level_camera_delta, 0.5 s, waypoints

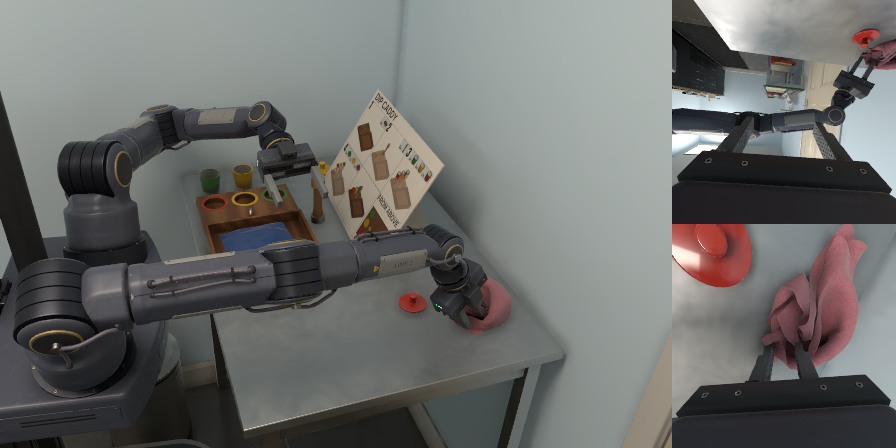R 293 876 970, 41 89 17, 66 -42 62, 30. L -55 666 1082, 37 31 -87, 92 0 39, 85. Base. Camera 900, 1 56 83, 100 -2 0

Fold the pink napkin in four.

R500500500500500500480 L501500499 B500500500
